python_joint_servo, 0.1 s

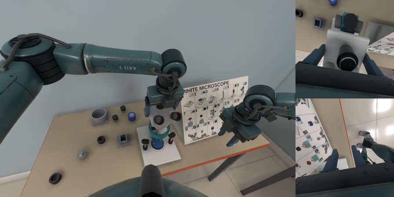R joints 98 70 -112 121 -94 76 -54, 372 -298 184, 0 1 -100, -96 -27 0, 37. L joints 99 6 -97 92 -91 86 102, 438 -42 269, 17 6 -98, 27 -96 -1, 96. Torso joints 459. Base. Camera 115 2 614, 75 2 -66, 2 -100 0
right.servo_j([1.718, 1.224, -1.956, 2.116, -1.649, 1.325, -0.949])
right.gripper.move(0.037)
left.servo_j([1.735, 0.108, -1.686, 1.614, -1.588, 1.509, 1.777])
left.gripper.move(0.096)
torso.move(0.459)
base.move(0.000, 0.000, 0.000)

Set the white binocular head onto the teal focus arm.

right.servo_j([1.717, 1.225, -1.956, 2.117, -1.650, 1.324, -0.949])
left.servo_j([1.729, 0.108, -1.689, 1.608, -1.596, 1.504, 1.772])
left.gripper.move(0.086)
